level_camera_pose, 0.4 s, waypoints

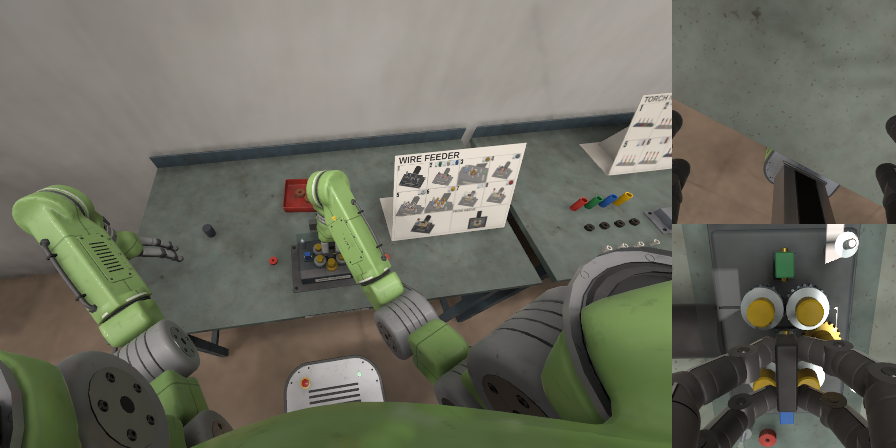R -16 692 361, 0 100 0, 14 0 -99, 8, tips 18 -10 146, 18 14 146, -18 14 146, -18 -10 146. L -472 622 254, 0 100 0, 80 0 61, 126, tips 18 74 147, 18 -74 147, -18 -74 147, -18 74 147. Base. Head -8 58. Camera 830, 0 85 53, 100 0 0
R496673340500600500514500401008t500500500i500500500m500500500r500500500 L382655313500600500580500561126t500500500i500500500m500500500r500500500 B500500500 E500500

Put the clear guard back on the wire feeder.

R496673340500600500514500401000t500521489i500470484m500471484r500527485 E499499
